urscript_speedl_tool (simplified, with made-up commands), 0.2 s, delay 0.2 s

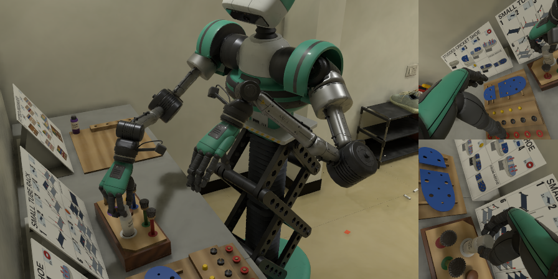R -243 692 906, 0 100 8, -35 8 -94, 21, tips 17 26 124, 24 60 125, 6 64 125, -10 43 56, -22 42 51. L -2 531 831, 0 100 0, 76 0 65, 96, tips 15 12 123, 21 -106 124, 4 -106 125, -13 -107 122, -28 -104 102. Base. Camera 844, 0 46 89, 100 1 0

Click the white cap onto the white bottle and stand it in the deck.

right: speedl(in_tool([0.000, -0.020, 0.013, -0.23, 0.01, 0.00]), a=5)
right: rq_move(238)
right: set_thumb([0.000, 0.000, 0.000])
right: set_index([0.000, 0.000, 0.000])
right: set_middle([0.000, 0.000, 0.000])
right: set_ring([0.000, 0.000, 0.000])
right: set_little([0.000, 0.000, 0.000])
left: speedl(in_tool([0.000, 0.000, 0.000, 0.00, 0.00, 0.00]), a=5)
left: rq_move(0)
left: set_thumb([0.000, 0.000, 0.000])
left: set_index([0.000, 0.000, 0.000])
left: set_middle([0.000, 0.000, 0.000])
left: set_ring([0.000, 0.000, 0.000])
left: set_little([0.000, 0.000, 0.000])
set_base([0.000, 0.000, 0.00])
